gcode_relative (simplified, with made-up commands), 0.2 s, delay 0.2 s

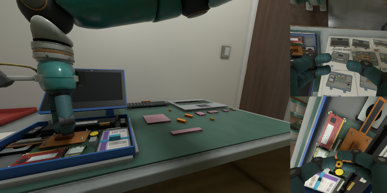R 423 95 48, -1 0 -100, 87 49 -1, 3, tips 0 -12 130, 12 5 129, -12 11 131. L 371 342 248, 0 1 -100, 1 100 1, 24, tips 0 22 129, 12 -20 131, -12 -20 130. Base. Camera 188 -24 164, 95 -25 -18, -25 -97 0

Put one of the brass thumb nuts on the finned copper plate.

T1 G91 G1 X0.2 Y9.5 Z-10.5 A0.3 B0.2 C0.3 S0.0
T2 G91 G1 X0.0 Y0.0 Z0.0 A0.0 B0.0 C0.0 S24.3
